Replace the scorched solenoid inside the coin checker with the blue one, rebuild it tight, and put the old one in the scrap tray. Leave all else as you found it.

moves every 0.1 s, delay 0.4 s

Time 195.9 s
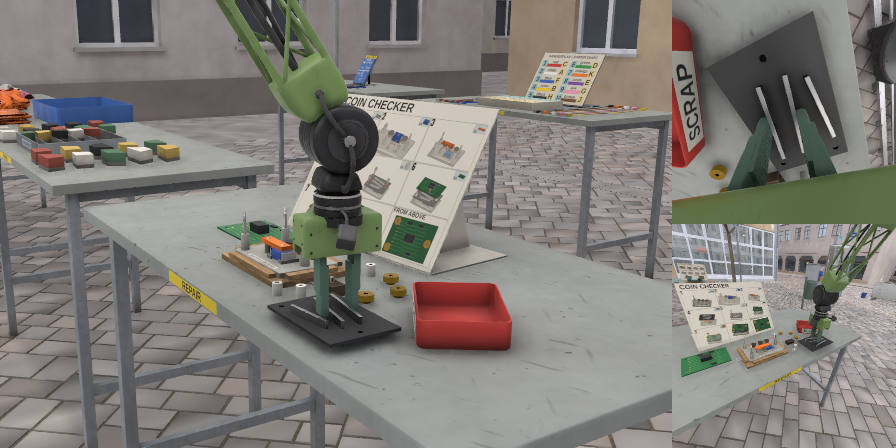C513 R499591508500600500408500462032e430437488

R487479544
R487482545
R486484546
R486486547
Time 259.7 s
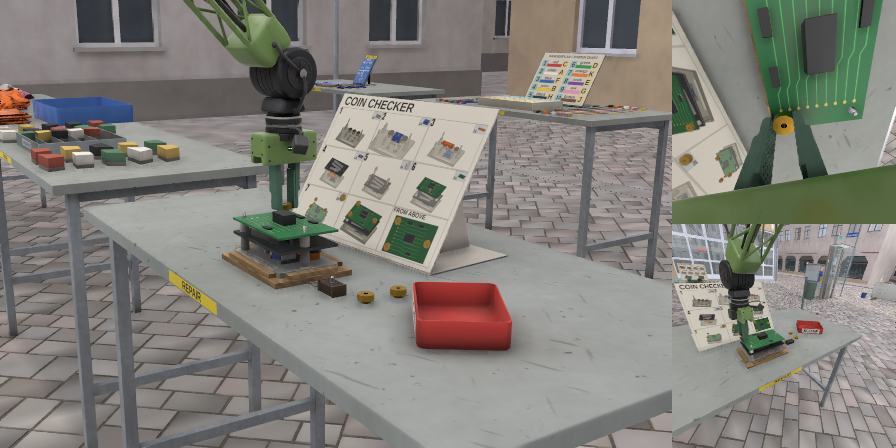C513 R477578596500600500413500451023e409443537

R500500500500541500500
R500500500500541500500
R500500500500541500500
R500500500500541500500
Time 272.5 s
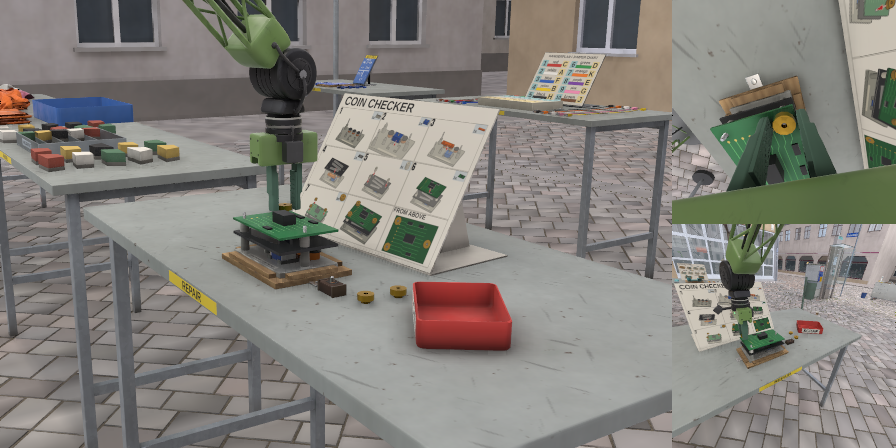C513 R477579596500600500579500561032e409443537

R500500500500457500500
R500500500500457500500
R500500500500458500500
R500500500500458500500
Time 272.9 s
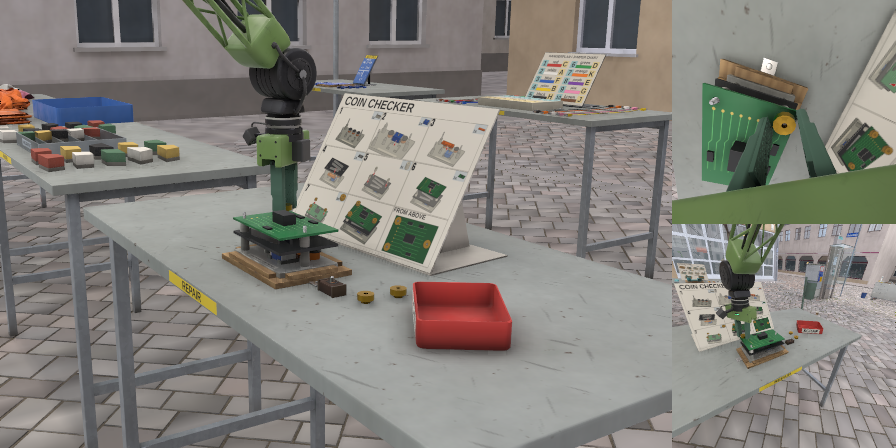C513 R477579596500600500529500596032e409443537

R500500500500458500500
R500500500500458500500
R500500500500458500500
R500500500500458500500
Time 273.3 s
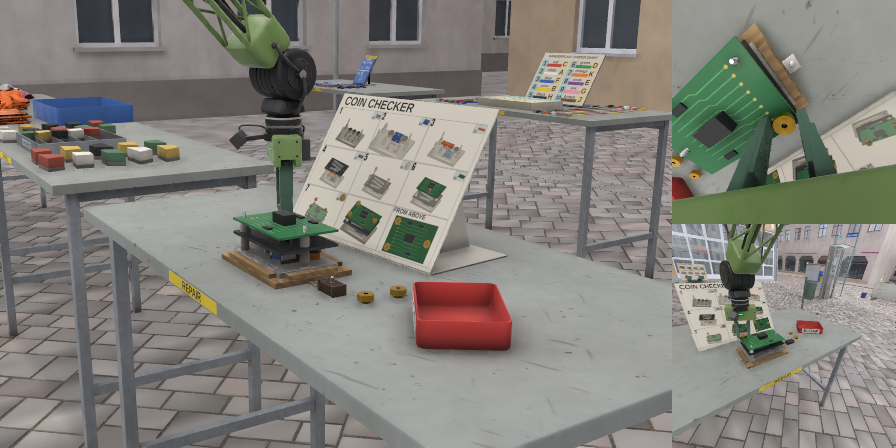C513 R477579596500600500467500594032e409443537

R500500500500458500500
R500500500500458500500
R500500500500458500500
R500500500500457500500
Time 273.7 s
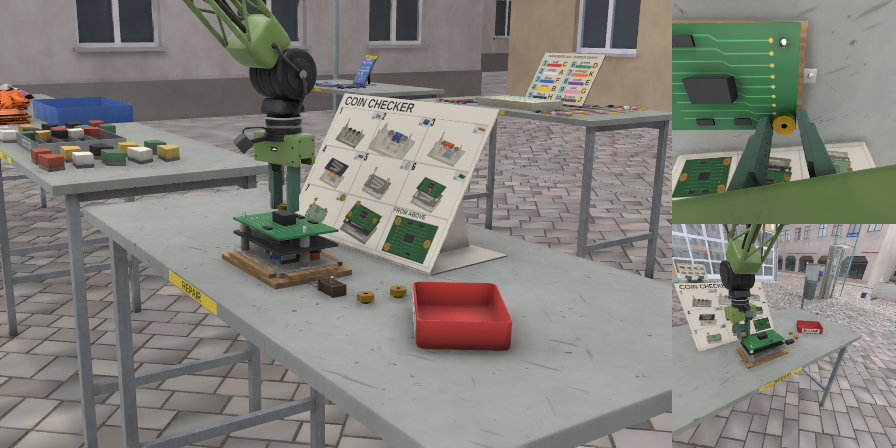C513 R477579596500600500418500558032e409443537

R500500500500457500500
R500500500500458500500
R500500500500458500500
R500500500500458500500
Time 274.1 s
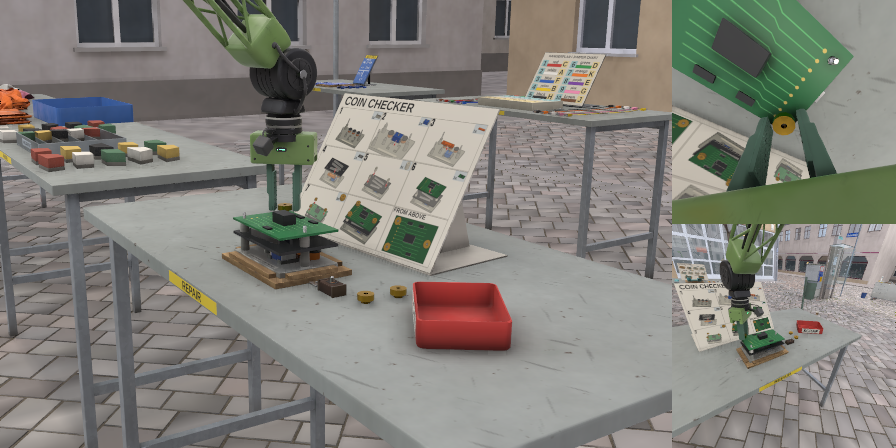C513 R477578596500600500400500499032e409443537

R500500500500459500500
R500500500500459500500
R500500500500459500500
R500500500500458500500
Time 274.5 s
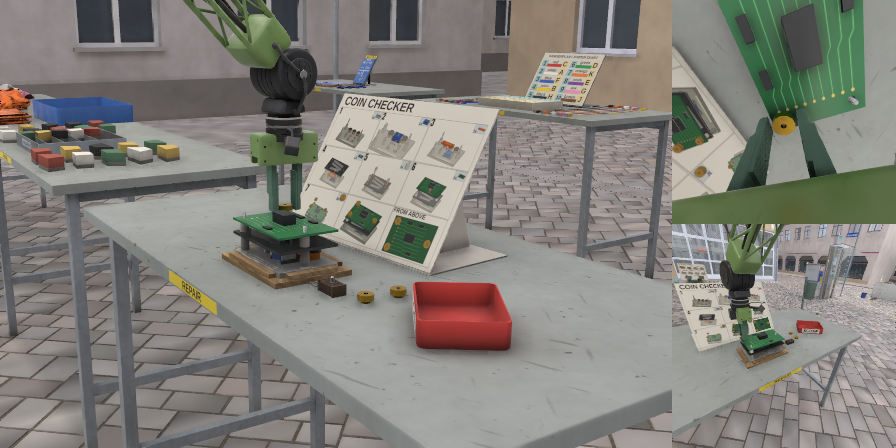C513 R477579596500600500420500441032e409443537

R500500500500462500500
R500500500500477500500
hold
hold
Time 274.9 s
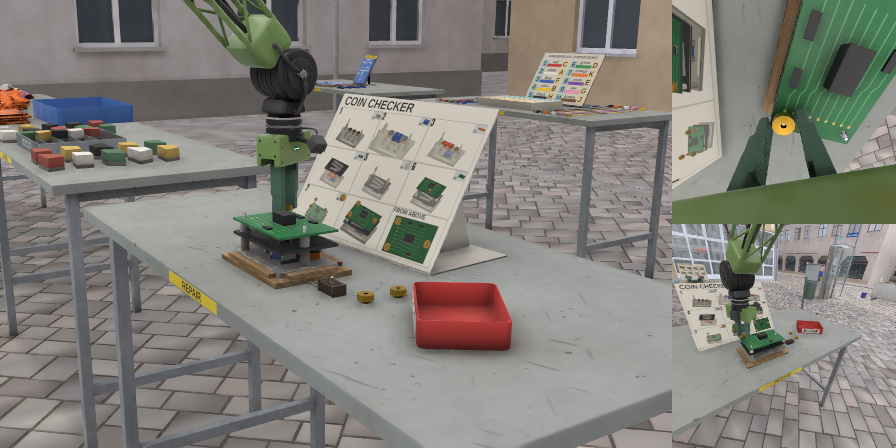C513 R477579596500600500468500405032e409443537

R500500500500503500481
R500500500500517500500
R500500500500532500500
R500500500500539500500
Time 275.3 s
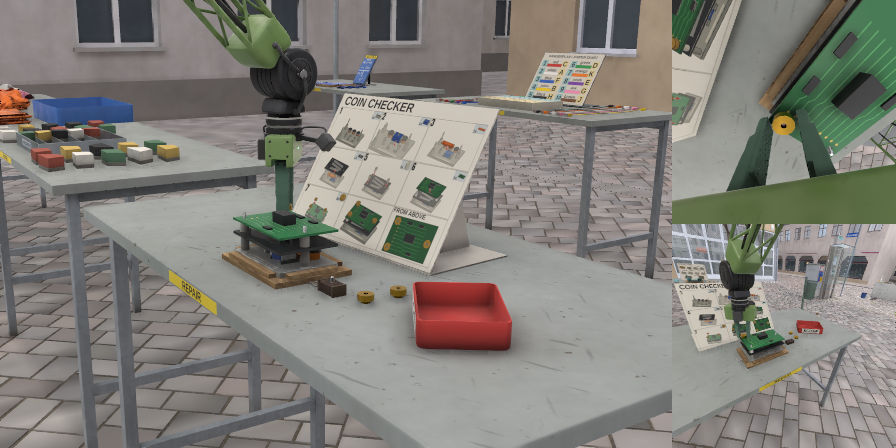C513 R477579596500600500488500401032e409443537

R500500500500542500500
R500500500500542500500
R500500500500542499500
R500500500500541499500
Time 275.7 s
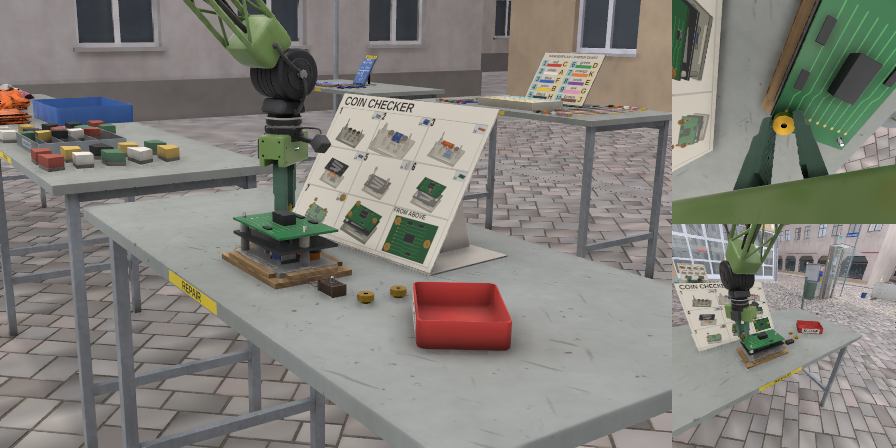C513 R477579596500600500452500412023e409443537

R500500500500541500500
R500500500500542500500
R500500500500543500500
R500500500500543500500
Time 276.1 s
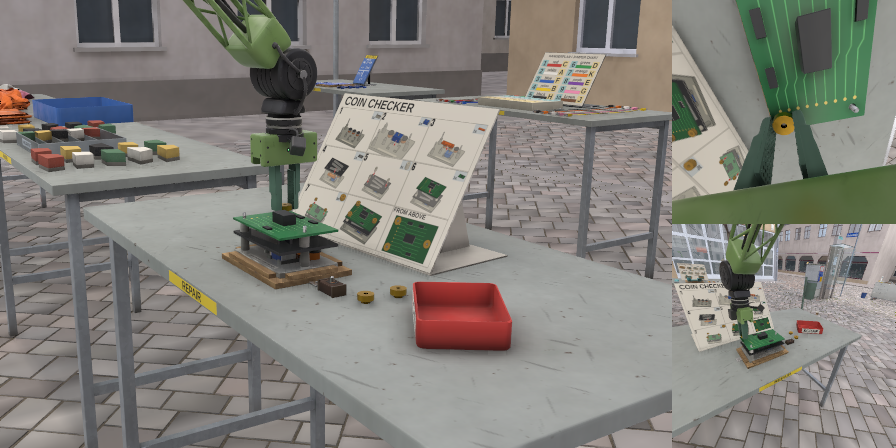C513 R477579596500600500410500457023e409443537

R500500500500542500500
R500500500500542500500
R500500500500542500500
R500500500500541500500
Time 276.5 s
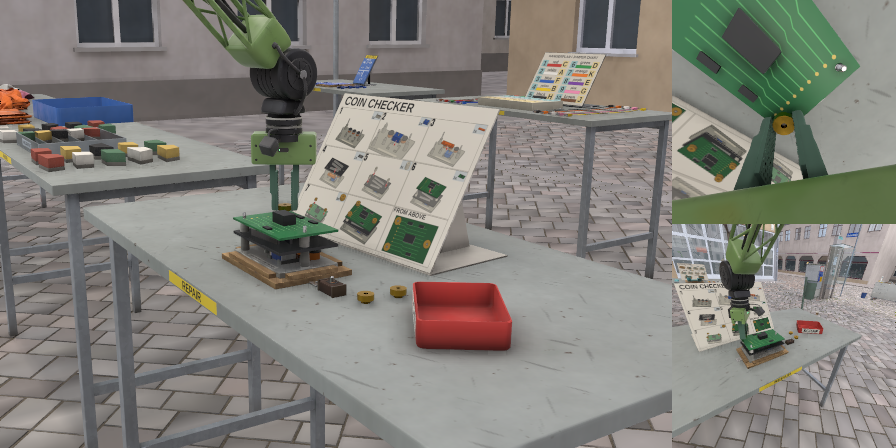C513 R477579596500600500402500518023e409443537

R500500500500541500500
R500500500500542500500
R500500500500543500500
R499500500500543500500
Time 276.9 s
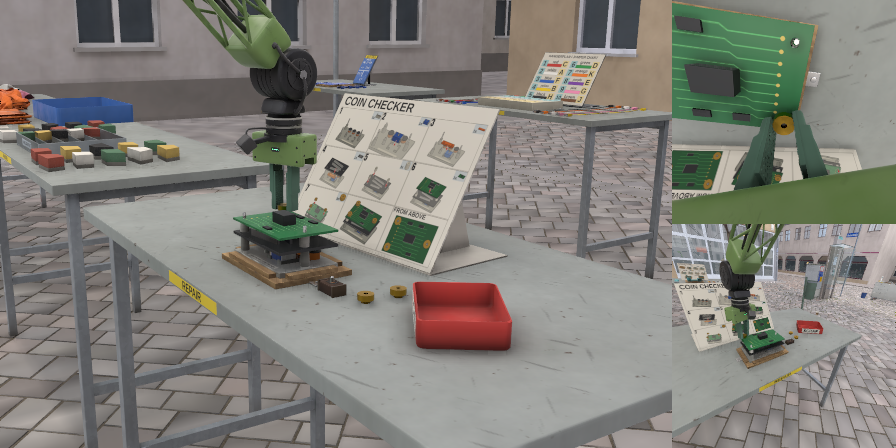C513 R477579596500600500429500571023e409443537

R499500500500543500500
R500500500500544500500
R500500500500544500500
R500500500500540500500
